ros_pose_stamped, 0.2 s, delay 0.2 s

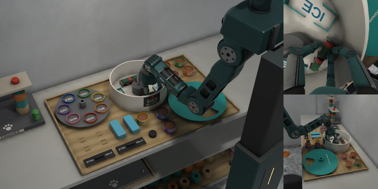R 498 5 53, -9 -13 -99, -99 15 7, 28, tips 0 -43 155, 11 7 153, -10 6 153. Base. Camera -566 960 1333, 57 -48 -67, -64 -77 0
pose: {position: {x: 0.4979, y: 0.0049, z: 0.0535}, orientation: {x: 0.650, y: -0.756, z: 0.018, w: 0.077}}
gripper: {position: 0.0284}
thumb: {thumb_x: 0.0000, thumb_y: -0.0433, thumb_z: 0.1549}
index: {index_x: 0.0113, index_y: 0.0065, index_z: 0.1528}
middle: {middle_x: -0.0097, middle_y: 0.0056, middle_z: 0.1530}
base: {forward: 0.0000, left: 0.0000, turn_left: 0.000}

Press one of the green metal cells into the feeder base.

pose: {position: {x: 0.4992, y: 0.0055, z: 0.0696}, orientation: {x: 0.639, y: -0.767, z: 0.019, w: 0.064}}
gripper: {position: 0.0254}
thumb: {thumb_x: 0.0000, thumb_y: -0.0403, thumb_z: 0.1539}
index: {index_x: 0.0107, index_y: 0.0062, index_z: 0.1530}
middle: {middle_x: -0.0091, middle_y: 0.0047, middle_z: 0.1528}
